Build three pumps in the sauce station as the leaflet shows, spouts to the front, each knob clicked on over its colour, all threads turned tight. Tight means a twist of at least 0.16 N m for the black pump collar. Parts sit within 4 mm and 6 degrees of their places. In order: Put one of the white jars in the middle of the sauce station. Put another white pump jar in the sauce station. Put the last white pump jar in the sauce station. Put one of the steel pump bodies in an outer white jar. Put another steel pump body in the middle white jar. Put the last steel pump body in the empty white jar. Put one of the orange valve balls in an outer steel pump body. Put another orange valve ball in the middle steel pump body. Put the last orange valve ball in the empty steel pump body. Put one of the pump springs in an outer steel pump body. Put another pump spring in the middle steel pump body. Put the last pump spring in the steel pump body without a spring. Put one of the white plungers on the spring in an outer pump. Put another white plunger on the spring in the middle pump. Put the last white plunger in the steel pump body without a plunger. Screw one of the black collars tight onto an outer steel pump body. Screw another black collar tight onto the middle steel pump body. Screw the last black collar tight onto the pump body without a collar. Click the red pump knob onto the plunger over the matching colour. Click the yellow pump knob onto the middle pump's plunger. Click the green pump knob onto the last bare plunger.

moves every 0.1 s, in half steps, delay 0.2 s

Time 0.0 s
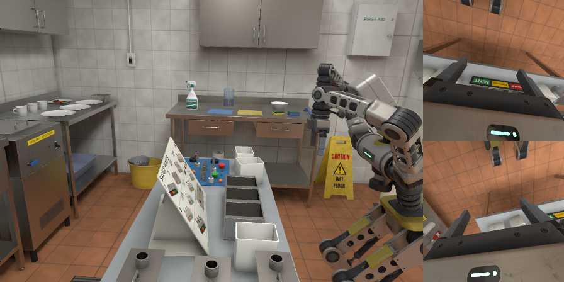C517 R633578609500600500492500400110e677551659 L605596530500600500492500400110e645554471

hold
R500498500 L500498500
R500490500e500490500 L500490500e500490500
R500480500e500478500 L500480500e500478500
R500470500e500468500 L500470500e500468500
R500462500e500462500 L500462500e500462500
R500454500e500458498 L500454500e500458502
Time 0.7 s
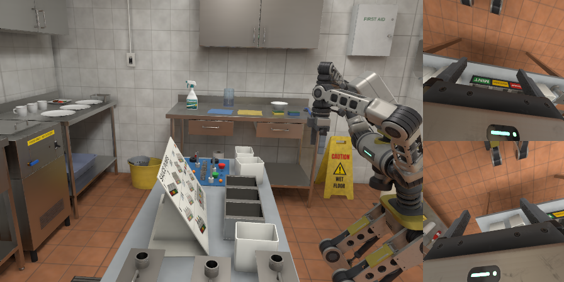C517 R633575609500600500492500400110e677549659 L605593530500600500492500400110e645552471

R500450500e499456496 L500448500e500458502
R500452500e500458498 L500450500e500458502
R500456500e500458500 L500458500e500458500
R500460500e500458500 L500460500e500458500
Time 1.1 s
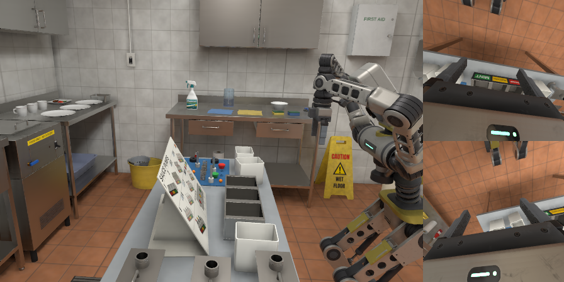C517 R633565609500600500492500400110e677540658 L605583530500600500492500400110e645543472

R500460500e500458500 L500460500e500460500
R500460500e500460500 L500462500e500460500
R500458500e500460500 L500460500e500460500
R500460500e500460500 L500460500e500460500
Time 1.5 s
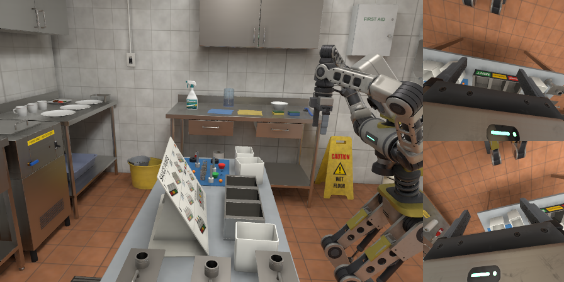C517 R633556609500600500492500400110e677531658 L605574530500600500492500400110e645534472

R500460500e500460500 L500458500e500460500
R500462500e500460502 L500462500e500460500
R500460500e500460500 L500460500e500460500
R500462500e500462502 L500462500e500460498
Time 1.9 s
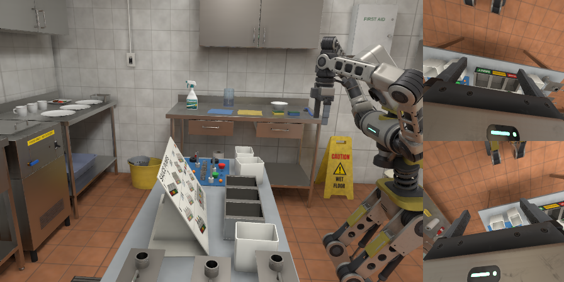C517 R633546609500600500492500400110e677520658 L605564530500600500492500400110e645523472

R500462500e500460502 L500460500e500460500
R500460500e500460500 L500460500e500460500
R500460500e500460500 L500462500e500460500
R500460500e500460500 L500460500e500460500
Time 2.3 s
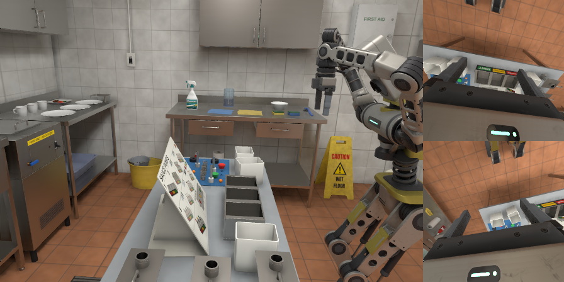C517 R633538609500600500492500400110e677513658 L605556530500600500492500400110e645516472

R500462500e500460500 L500460500e500460500
R500462500e500460500 L500460500e500460500
R500460500e500460500 L500460500e500460500
R500462500e500460502 L500464500e500460498
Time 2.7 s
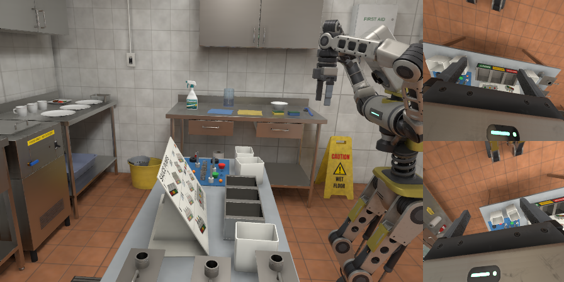C517 R633530609500600500492500400110e677504658 L605548530500600500492500400110e645508472

R500468500e501462504 L500470500e499462496
R500480500e501472504 L500480500e499472496
R500490500e500488502 L500490500e500486498
hold
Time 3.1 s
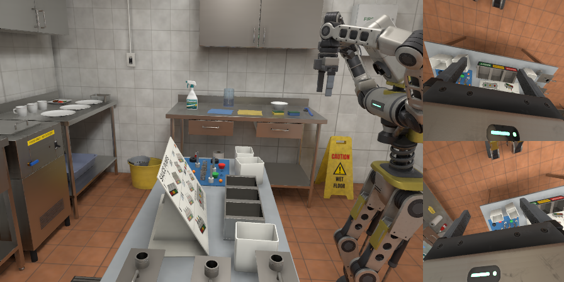C517 R633521609500600500492500400110e677496659 L605540530500600500492500400110e645499471

hold
hold
R500500500
L500500500 B501500504
B504500514
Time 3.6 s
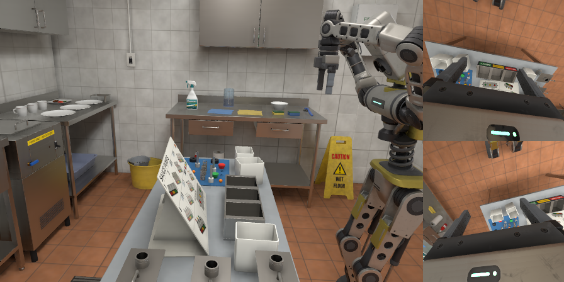C517 R633520609500600500492500400110e677494659 L605539530500600500492500400110e645497471

B507500526
B511500538
R498500498 L500500498 B514501549
L500500498 B517501558
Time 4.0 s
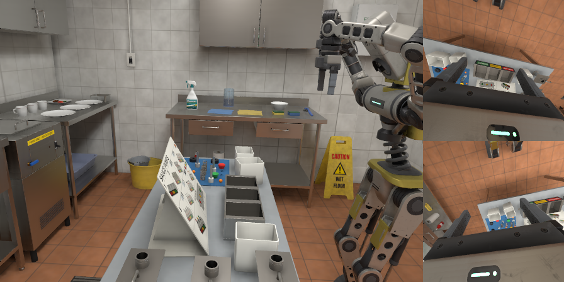C517 R629520606500600500497500400110e672494658 L604539525500600500497500400110e647497469

B518501565
R500498498 L500500498 B520501571
R500498498 B521502575
B521502576
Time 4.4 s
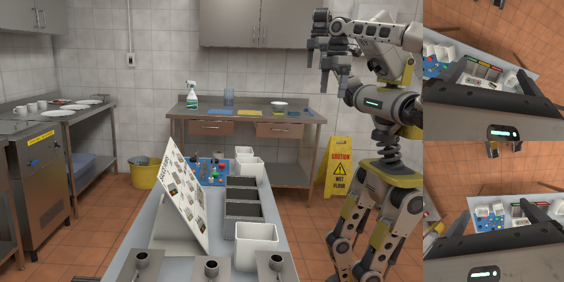C517 R613520592500600500515500401110e648494652 L605539507500600500515500401110e656497461

B521501575
B520501573
B519501568
B517501561
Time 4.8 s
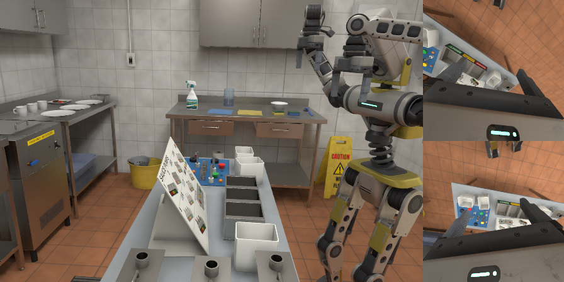C517 R599520570500600500538500407110e619494636 L610539486500600500538500407110e670497453

B515501552
B512501542
B509500531
R501500504 B505500519
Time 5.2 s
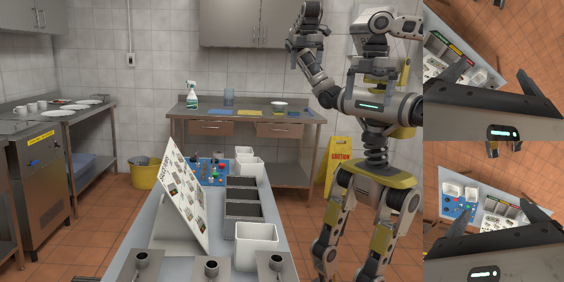C517 R591520551500600500553500415110e598494619 L616539471500600500553500415110e683497449

L498498502
hold
hold
hold
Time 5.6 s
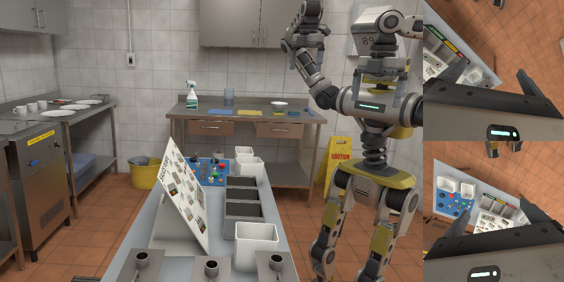C517 R590520547500600500557500418110e592494613 L619538467500600500557500418110e687497448

hold
B501500499
B508500490
B521500476
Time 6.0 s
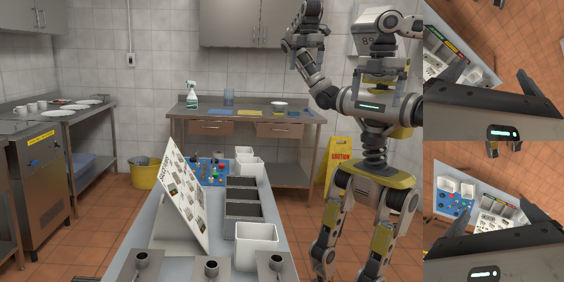C517 R590520547500600500557500418110e592494613 L619538467500600500557500418110e687497448

B535499461
L491504498 B546498448
R494502501 B554497438
L497500503 B560496432
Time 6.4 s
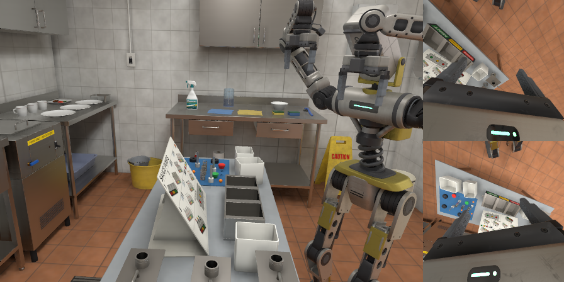C517 R579520549500600500548500412110e588494615 L599539467500600500548500412110e664497440

B561496430
B559496432
B553497438
B545497447
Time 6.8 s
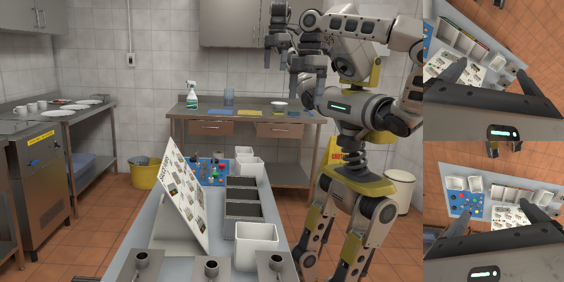C517 R557520557500600500529500404110e580494619 L559539472500600500529500404110e618497432

B534498460
L504498499 B521499476
B507500491
R505498497 L507498496
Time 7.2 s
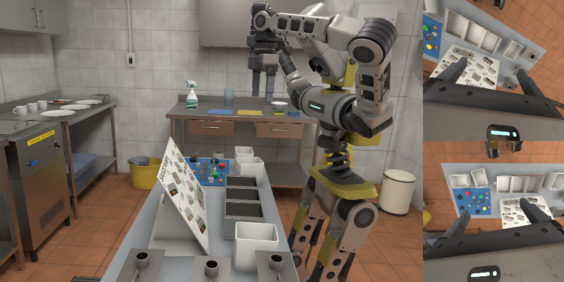C517 R545521564501600500517500401110e576494622 L537539479501600500517500401110e593497432

hold
hold
hold
hold
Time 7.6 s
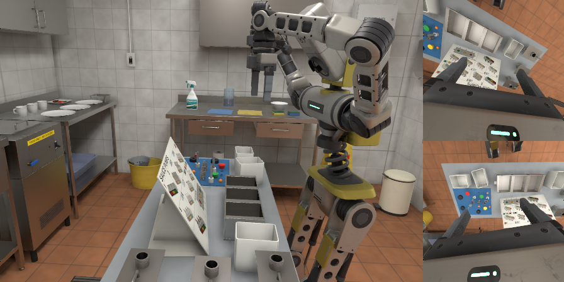C517 R546520564500600500516500401110e576494622 L537538479500600500516500401110e590497432

hold
R501522506500522502500e493514516 L507518484500496500500
R499550513498546502500e493526530 L510540465500490500500
R501578520499570504500e491540543 L514564443500484500500
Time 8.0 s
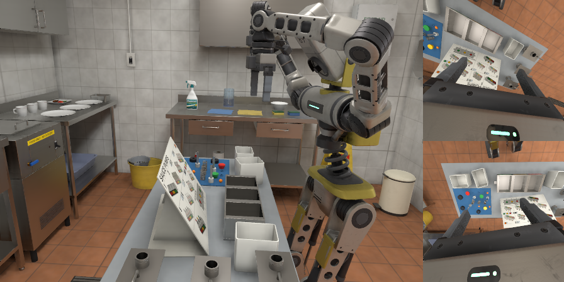C517 R545522564500600500510500400110e575495624 L537540478500600500517500402110e591498431

R502596526501592506500e486550548 L521580430500480500500
R501608531503604505500e486554546 L525590420500476500500e532564427
R501612531503608505500e487554540 L524594417500476500500e535576428
R501614533505608505500e489550533 L523596415500476500500e540582433
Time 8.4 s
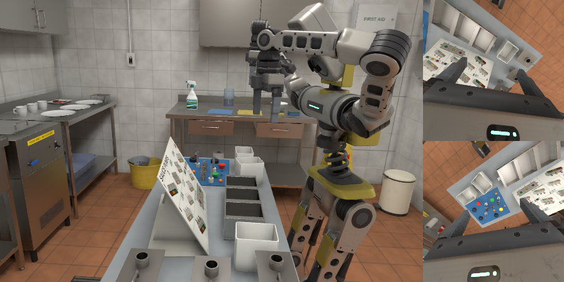C517 R545542570496600503448500415110e573505633 L542556463500600500532500405110e597508418

R504614534505610505500e486548528 L526594416500476500500e544588441
R506614534507610503500e485546524 L526594416500474500500e546590448
R505614532506610501500e482550521 L524594417498474500500e550590460
R505614532506610501500e484552518 L523590421498478498500e551586470
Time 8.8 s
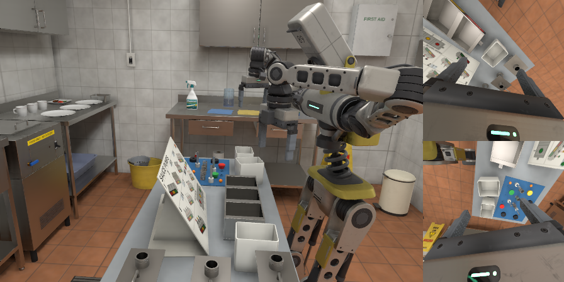C517 R546565576497600509405500470110e571514639 L546575447500600501546501411110e604522407

R507614531508608498500e482564521 L521580430500480498500e547572481
R507614529507608496500e485578524 L517560447500484500500
R507614529505608497500e495588524 L510540465498490500500
R506606527505604495500e511578528 L504520483
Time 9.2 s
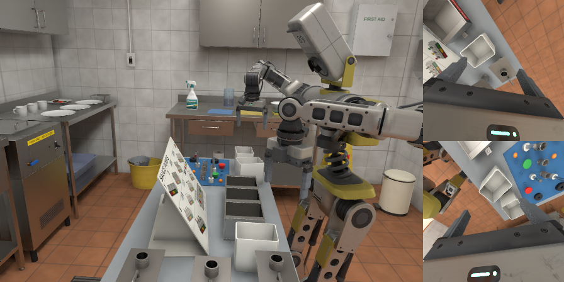C517 R548590583508599513413501549110e567526643 L551594431500600501561500421110e615540400

R506596525503594495500e519564522
R504574518503572497500e518548516
R502550510502548498500
R501524504500524500500
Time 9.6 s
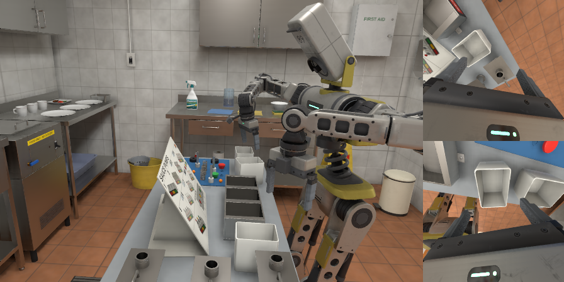C517 R549612588519598506469500595110e568543649 L552597428500600500563500422110e618544399

R500506502
L500500500500498500500
hold
L500500500
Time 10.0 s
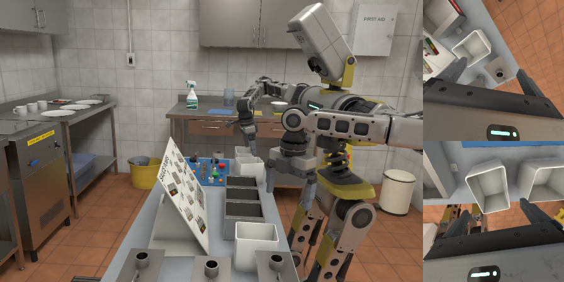C517 R549617589521598503485500599110e570546650 L552597428500600500563500422110e618544399

R500504500
R502522498500498500500
R503542495500496500500
R501558496500496500500
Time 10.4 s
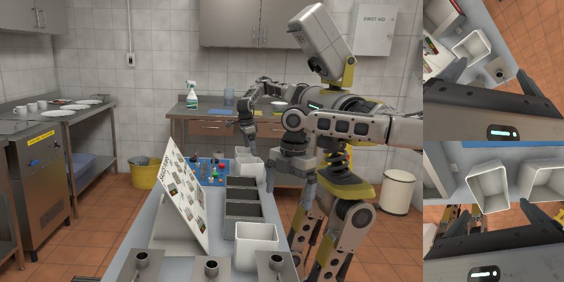C517 R549618589520598503484500599110e570547650 L552597428500600500564500423110e618544399

R502564498e479520490
R500556500e487520495
R500542500
R500522500
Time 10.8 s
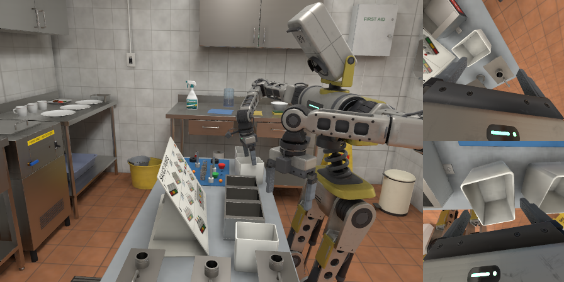C517 R550630588521598504482500598110e566549648 L552597428500600500564500423110e618544399

hold
hold
hold
R500500500
R500500500500500500471
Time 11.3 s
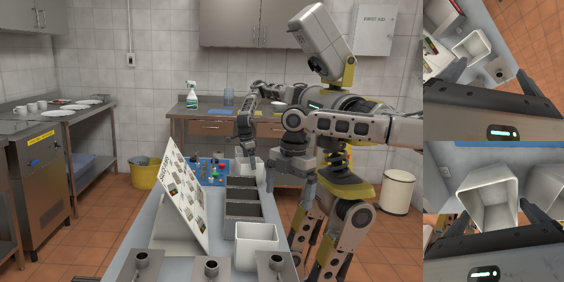C517 R550634588520598503482500598110e564551647 L552597428500600500564500423110e618544399

hold
hold
hold
hold
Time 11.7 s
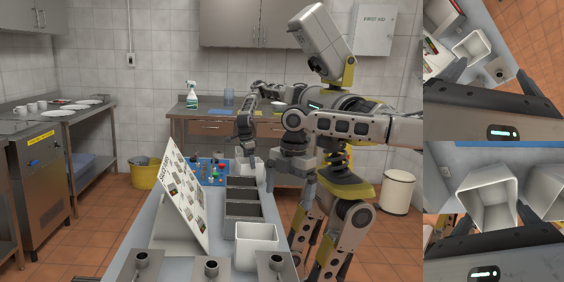C517 R550635588520598503482500598089e564551647 L552597428500600500564500423110e618544399

hold
R500474500
R499444496
R497416480500502500500
R494400458500504500500
R489408425500506500500e441456456
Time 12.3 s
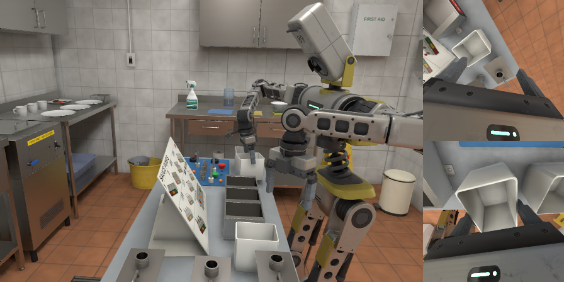C517 R549626588520598503483500598089e566550648 L552597428500600500564500423110e618544399

R485426397500508498500e414448431
R480450379500512498500e405450409
R481468371500512500500
R482484367500510500500
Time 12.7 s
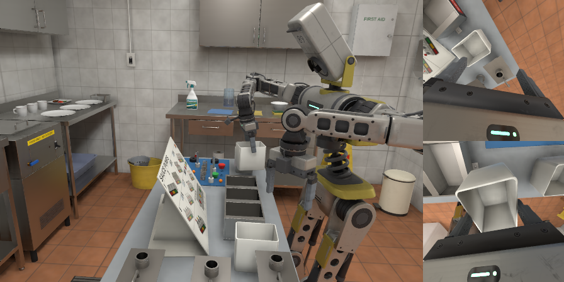C517 R547608570521598502488500599089e555541640 L552598428500600500564500423110e618544399

R482498367498510500500
R482508367498512500500
R480512367498512500500
R481514373498510500500
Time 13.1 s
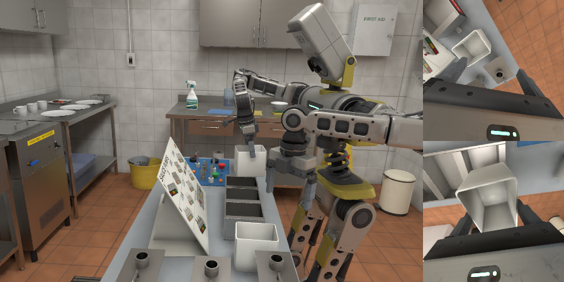C517 R543606541521598501496499600089e537536614 L552597428500600500564500423110e618544399

R482516387498508500500
R487520419498506500500
R491522451498504502500
R495516477
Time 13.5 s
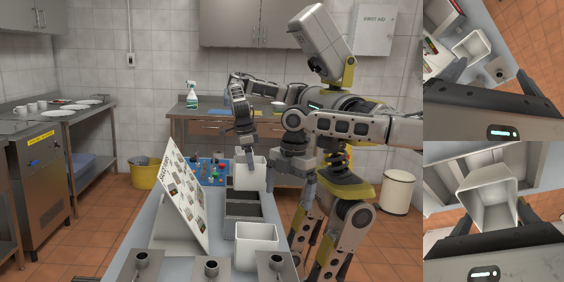C517 R539609516522598500503499600089e529538588 L552597427500600500564500423110e618544399

R496506493498502500500
hold
hold
hold
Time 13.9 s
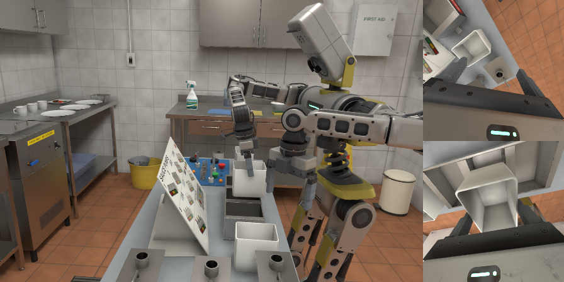C517 R538611511521598499505500600090e529540582 L552597428500600500564500423110e618544399

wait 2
R486498503
R474500504
R476504503
R484508502
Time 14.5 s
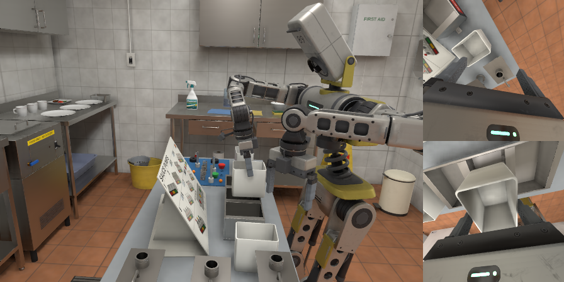C517 R537611511521598499505500600090e529541582 L552597428500600500564500423110e618544399

R492518500500500502500e499504496
R498530500e499510494
R500544500e498518492
R500552500
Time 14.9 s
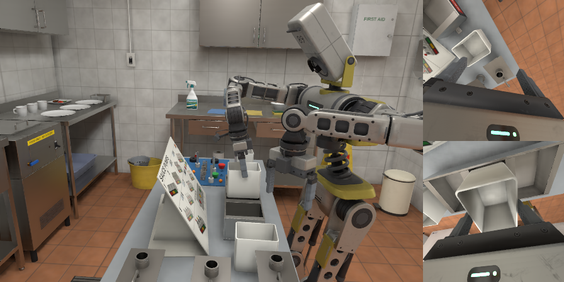C517 R533613512521598499505500600090e529542582 L552597428500600500564500423110e618544399

R500556500
R500554500
R500546500
R500536500
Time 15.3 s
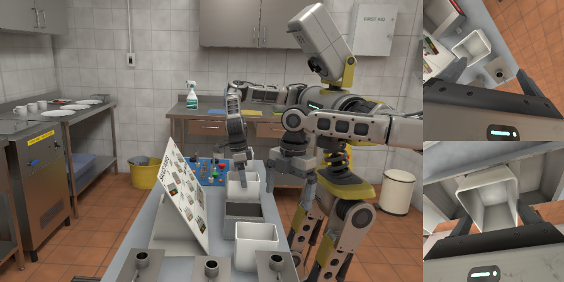C517 R533624512521598499505500600089e528547580 L552597428500600500564500423110e618544399

R500520500
R500506500500500500513
hold
R500500500
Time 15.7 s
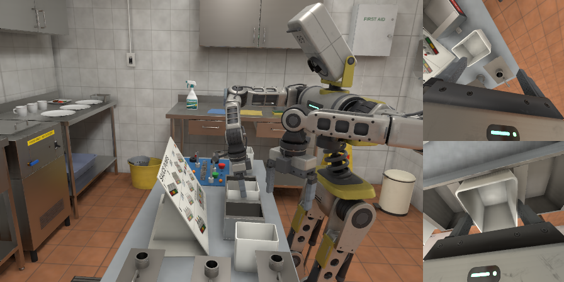C517 R533633512521598499505500600089e528552579 L552597428500600500564500423110e618544399

hold
hold
hold
R500476500
R499450506
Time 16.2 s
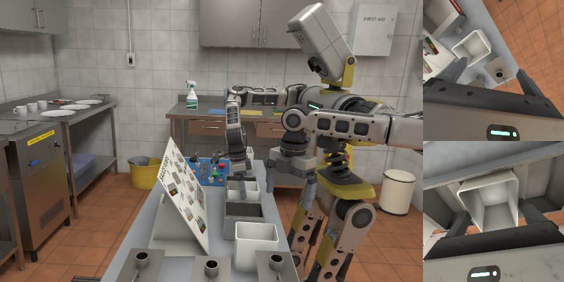C517 R533632512520598499505500600102e528552579 L552597428500600500564500423110e618544399

R499432533500492500500
R501430566500484502500
R500442597500476502500
R500458617501470504508
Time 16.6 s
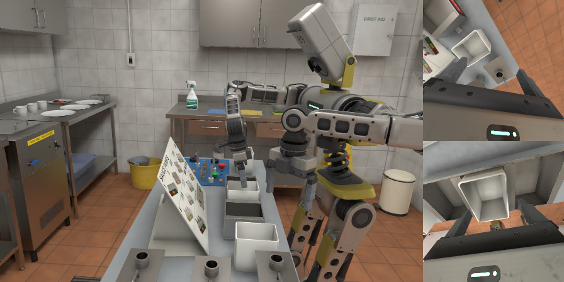C517 R533621517520598499501501600102e528546583 L552597427500600500564500423110e618544399

R502468625501466504500
R505474628501464504500e542476613
R511482629499460504500
R517490629499454504500
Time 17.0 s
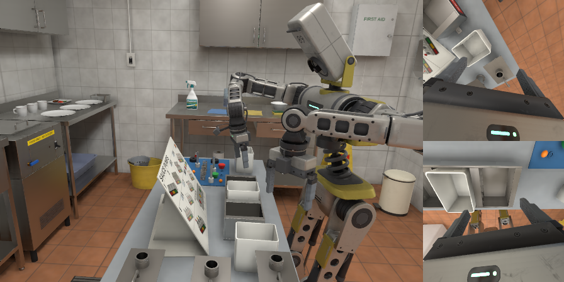C517 R534612542517599503478500598110e533539606 L552597428500600500564500423110e618544399

R524498630499450504500
R528502629499448504500
R530504629497448507500
R531508626497446505500
